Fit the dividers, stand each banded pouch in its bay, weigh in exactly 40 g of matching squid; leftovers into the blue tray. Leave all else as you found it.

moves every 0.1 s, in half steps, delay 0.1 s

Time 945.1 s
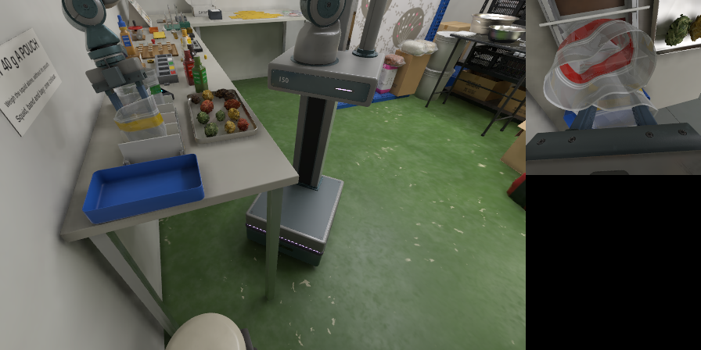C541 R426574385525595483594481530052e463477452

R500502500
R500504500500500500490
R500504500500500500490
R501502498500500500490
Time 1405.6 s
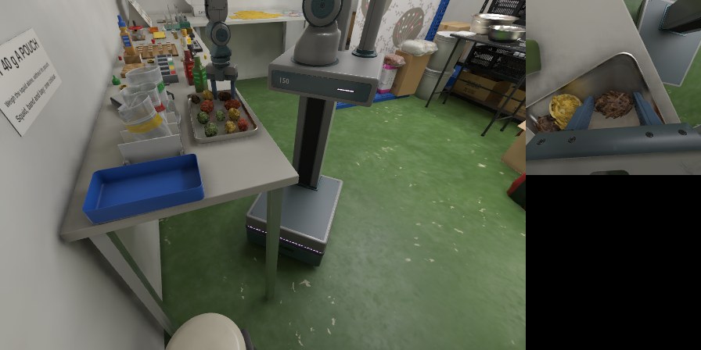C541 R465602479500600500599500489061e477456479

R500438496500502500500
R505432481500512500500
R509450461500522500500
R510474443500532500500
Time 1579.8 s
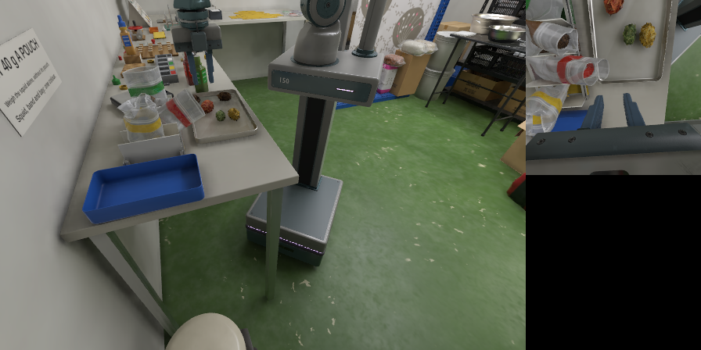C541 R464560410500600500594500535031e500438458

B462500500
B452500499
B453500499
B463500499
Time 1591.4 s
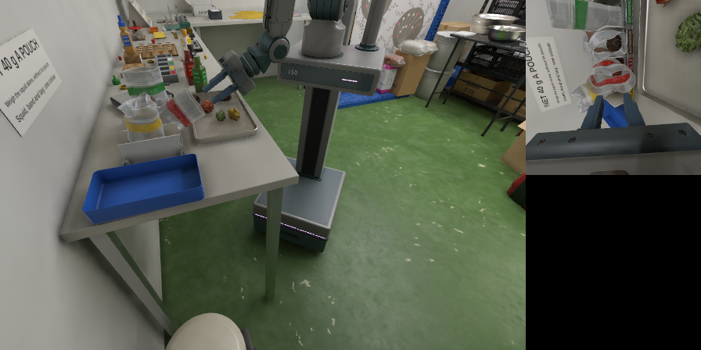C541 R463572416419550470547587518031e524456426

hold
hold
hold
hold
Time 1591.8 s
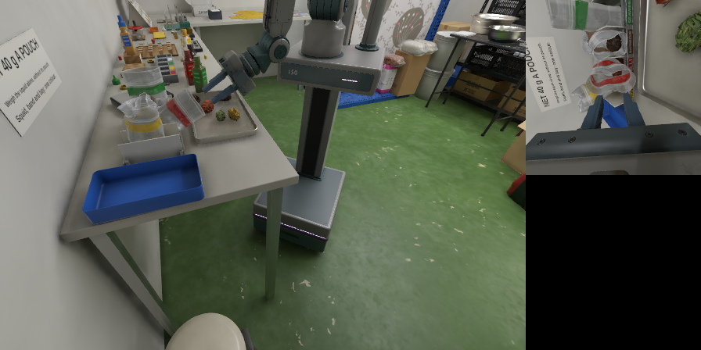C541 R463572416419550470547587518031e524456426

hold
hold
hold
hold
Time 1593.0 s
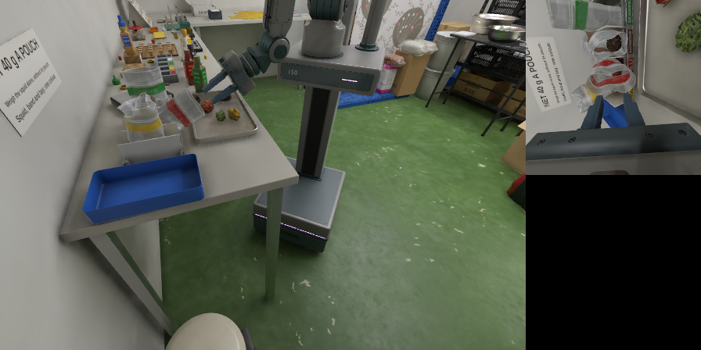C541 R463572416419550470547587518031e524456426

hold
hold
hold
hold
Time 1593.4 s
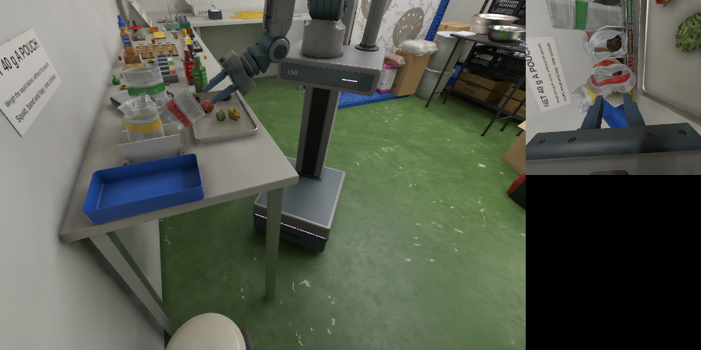C541 R463572416419550470547587518031e524456426

hold
hold
hold
hold
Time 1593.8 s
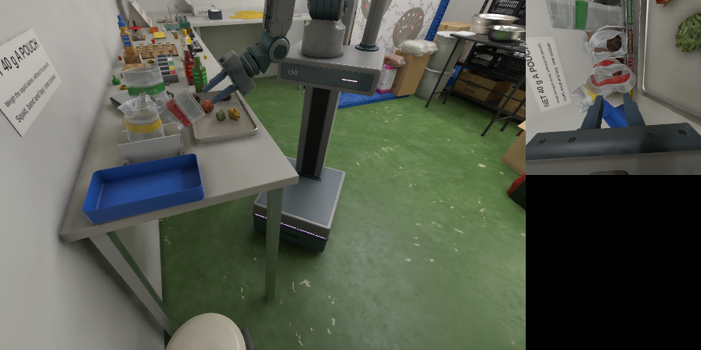C541 R463572416419550470547587518031e524456426

hold
hold
hold
hold
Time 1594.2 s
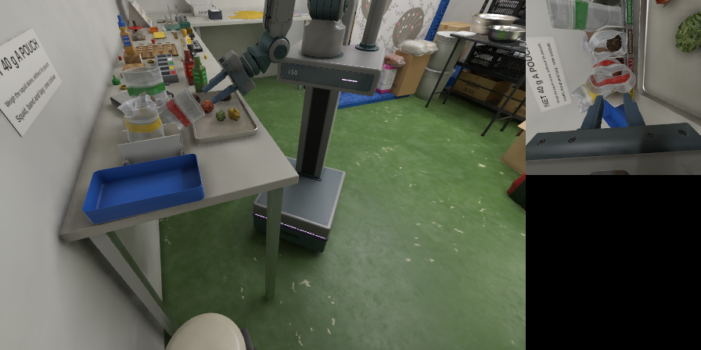C541 R463572416419550470547587518031e524456426

R478508505
R457516507
R445524504500502500500
R446528495
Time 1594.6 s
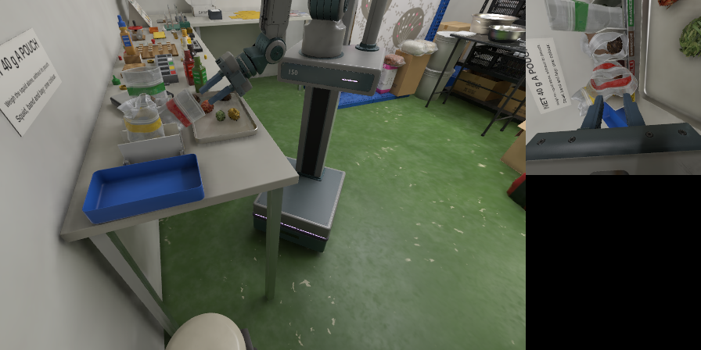C541 R459573417419550470547587518031e521458426

R449530487
R447532484
R449530483
R456528484500500500535
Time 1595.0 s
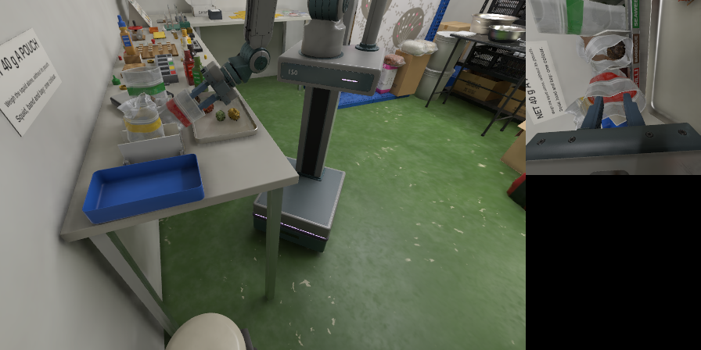C541 R448579415419550470547587517031e514465423

R474516490
R489506496
hold
R500500500
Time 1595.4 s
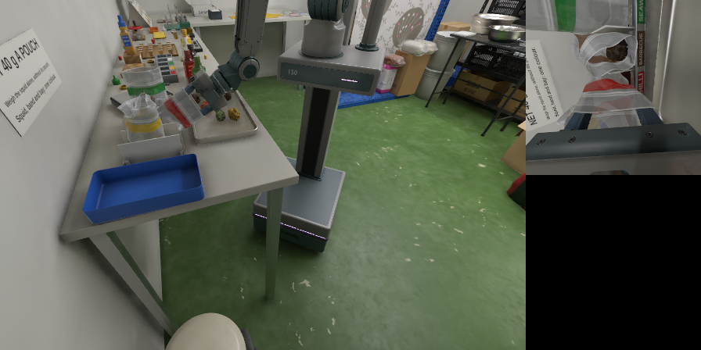C541 R442583412419550470547587517062e511469422

hold
hold
hold
hold
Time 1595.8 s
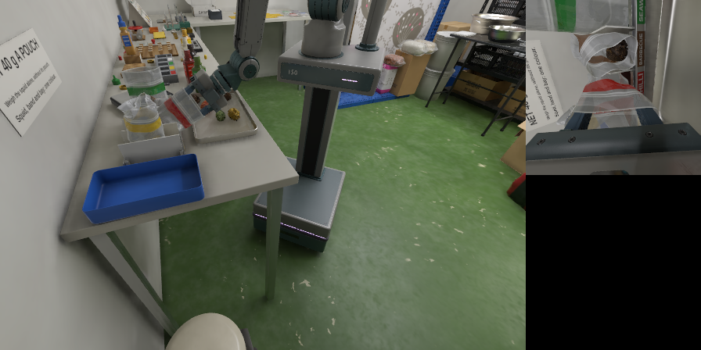C541 R442583412419550470547587517062e511469422

hold
hold
hold
hold
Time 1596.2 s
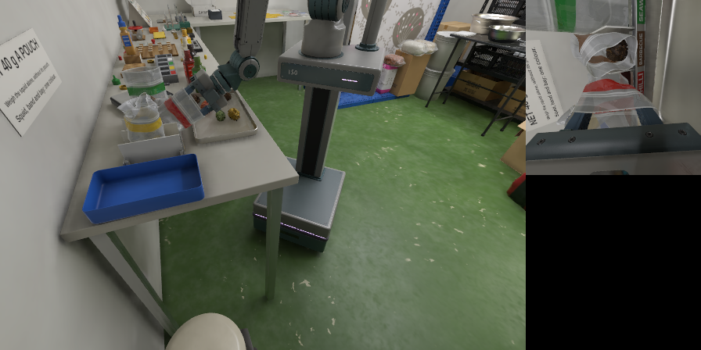C541 R442583412419550470547587517062e511469422

hold
hold
hold
hold
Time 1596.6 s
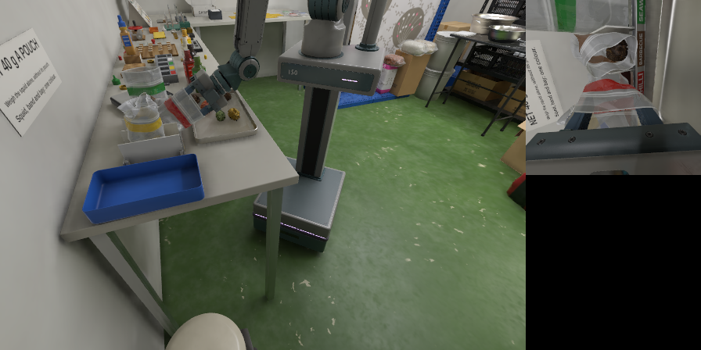C541 R442583412419550470547587517062e511469422

hold
hold
hold
hold
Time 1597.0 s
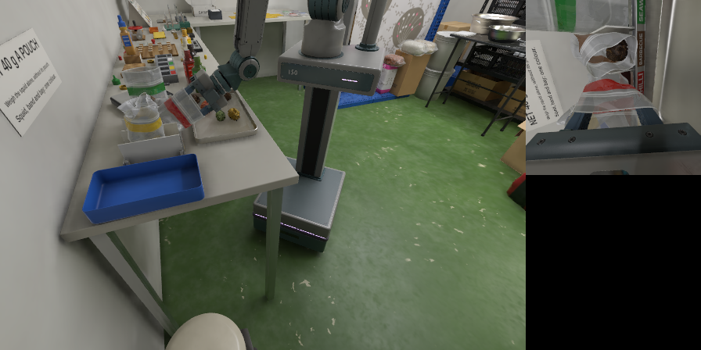C541 R442583412419550470547587517062e511469422

hold
hold
hold
hold
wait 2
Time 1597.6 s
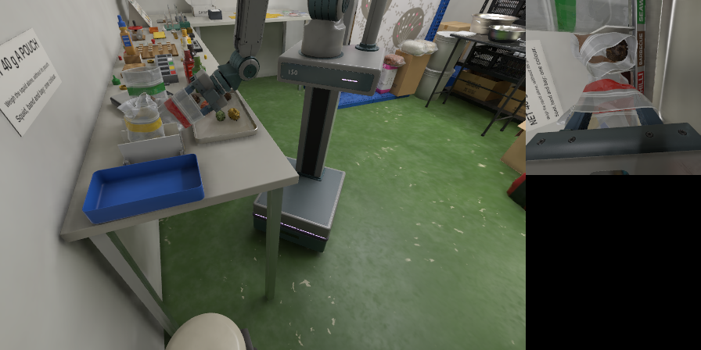C541 R442583412419550470547587517062e511469422

hold
hold
hold
hold
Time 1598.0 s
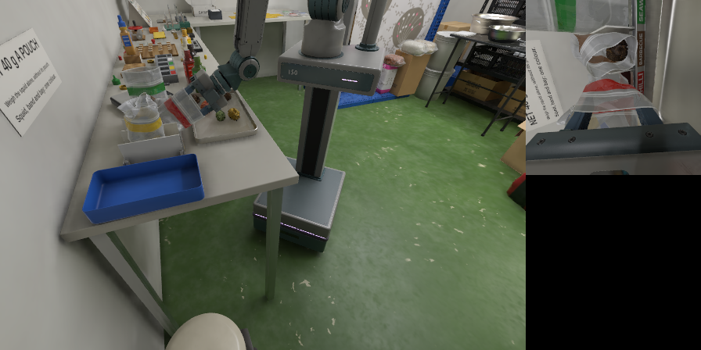C541 R442583412419550470547587517062e511469422

hold
hold
hold
hold
hold
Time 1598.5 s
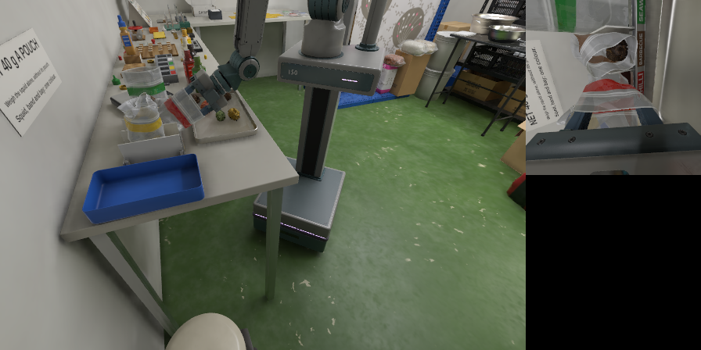C541 R442583412419550470547587517062e511469422

hold
hold
hold
hold
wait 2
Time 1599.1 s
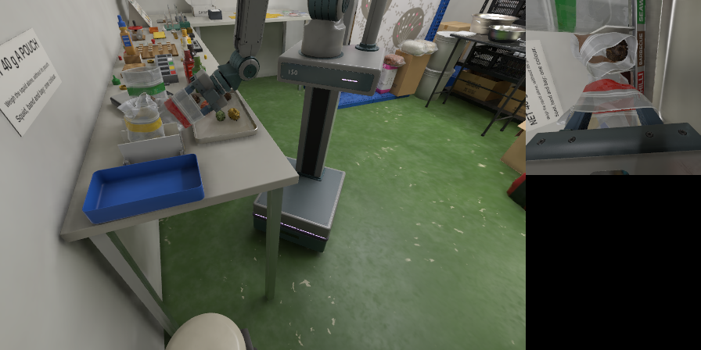C541 R442583412419550470547587517062e511469422

hold
hold
hold
hold
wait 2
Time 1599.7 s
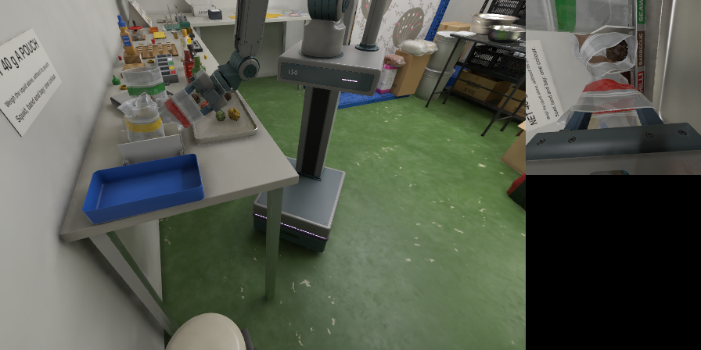C541 R442583412419550470547587517063e511469422

hold
hold
hold
hold
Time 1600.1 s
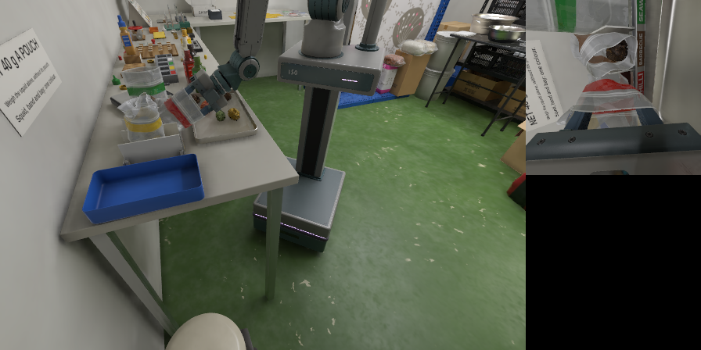C541 R442583412419550470547587517063e511469422

hold
hold
hold
hold
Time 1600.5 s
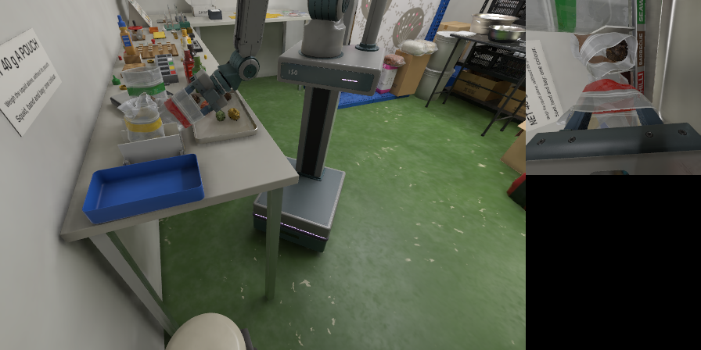C541 R442583412419550470547587517063e511469422

hold
hold
hold
hold
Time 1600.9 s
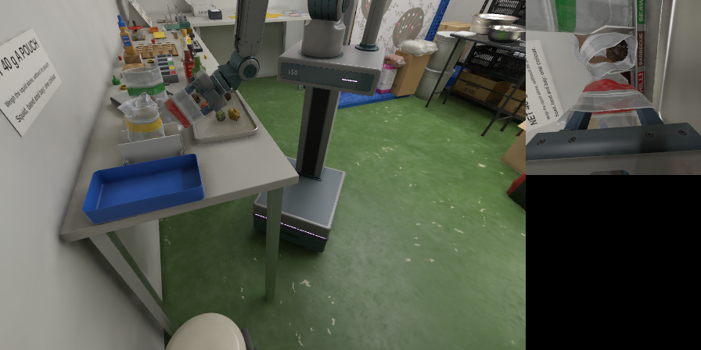C541 R442583412419550470547587517063e511469422

hold
hold
hold
hold
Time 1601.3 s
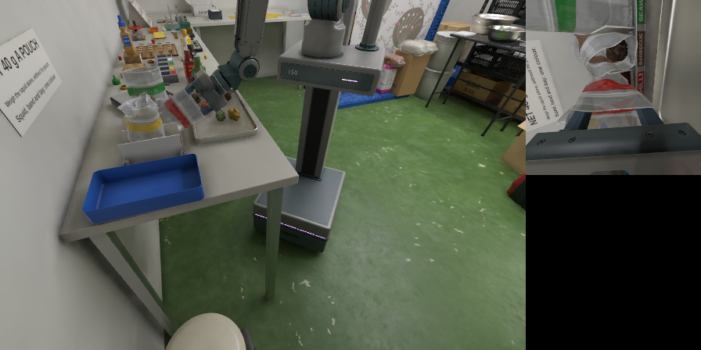C541 R442583412419550470547587517063e511469422

hold
hold
hold
hold
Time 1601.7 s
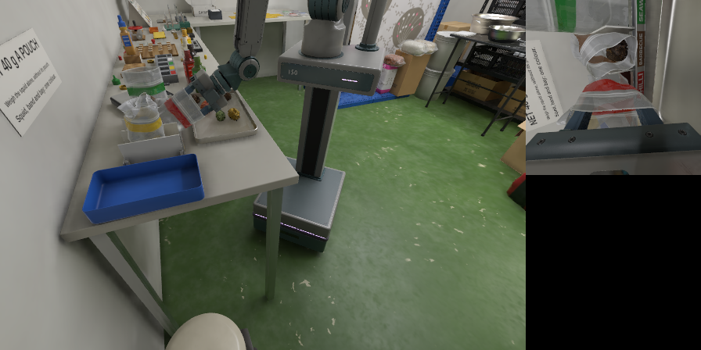C541 R442583412419550470547587517063e511469422

hold
hold
hold
hold
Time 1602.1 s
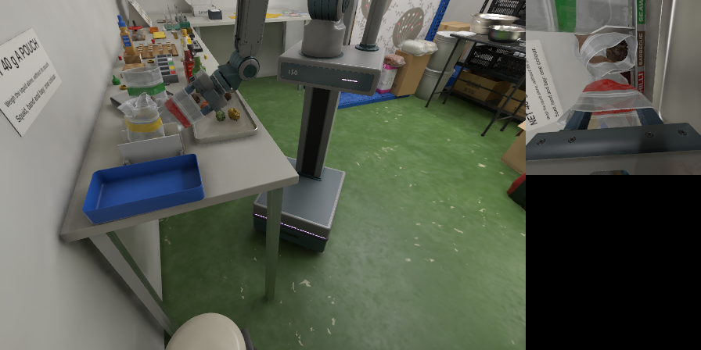C541 R442583412419550470547587517063e511469422

hold
hold
hold
hold
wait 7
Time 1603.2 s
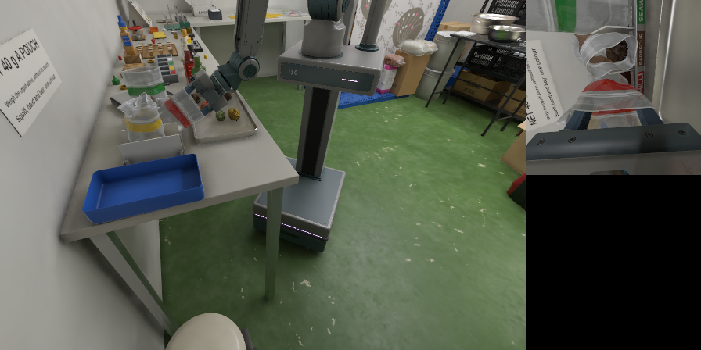C541 R442583412419550470547587517063e511469422

hold
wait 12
R497486497513492494500
R493472494526486491500
R491462493534482488500
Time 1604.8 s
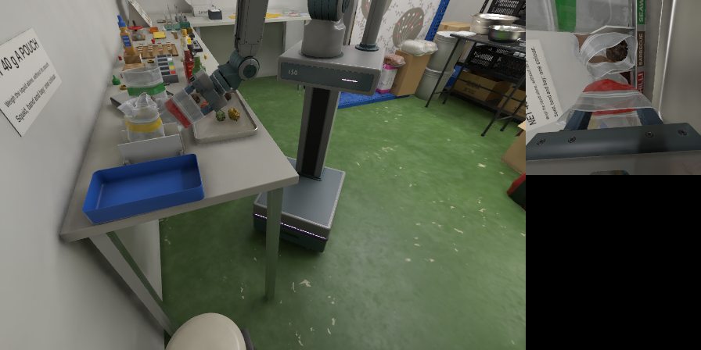C541 R442582412420552470548586520063e512468423

R492466491534480488500
R487468490530480485500
R486474493530480483500
R484476494529480481500
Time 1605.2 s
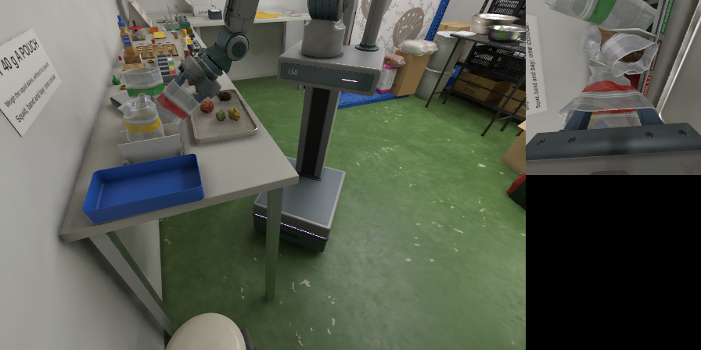C541 R440576410429565473550573545063e517457429

R482478493528480479500
R477480492526484475500
R475482491522488471500
R472484490519490468500
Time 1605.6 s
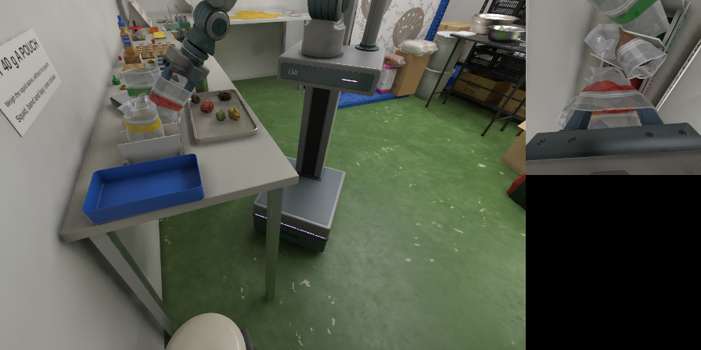C541 R436571409443580479553555565063e516452436

R468484492517492464500
R468488492517494464500
R467492490515496463500e440532522
R468496487515498463500e440546506
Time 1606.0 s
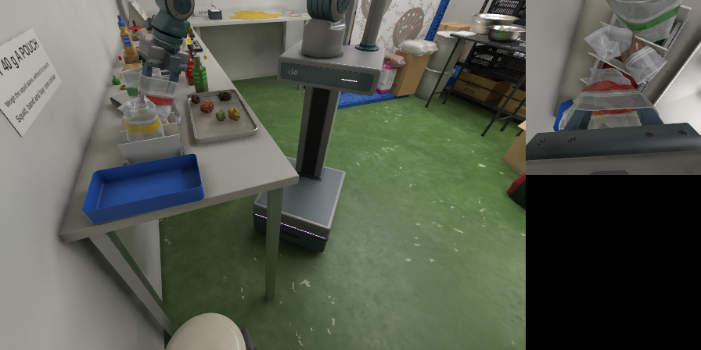C541 R430568407465593488559532574063e504453446

R467498488512500462500e438558498
R467500490513500464500e439568494
R470498491512500467500
R482498495508500479500
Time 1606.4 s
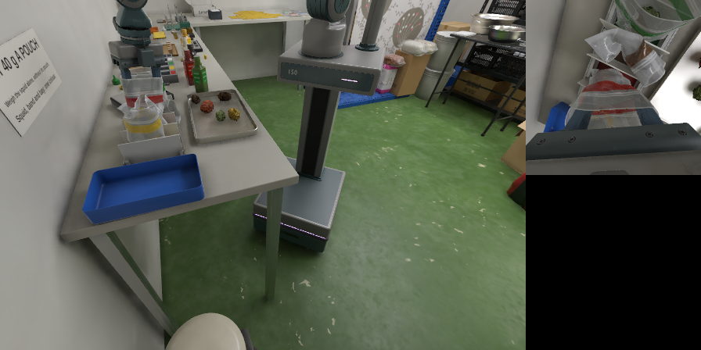C541 R423568404490599497564509577063e492464446

R493498499
hold
R500498500500500500500
hold
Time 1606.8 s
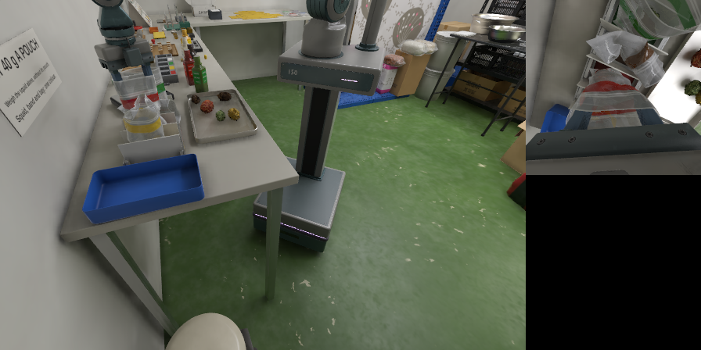C541 R421568403500600500564500577063e487470446

hold
R502498499
hold
hold
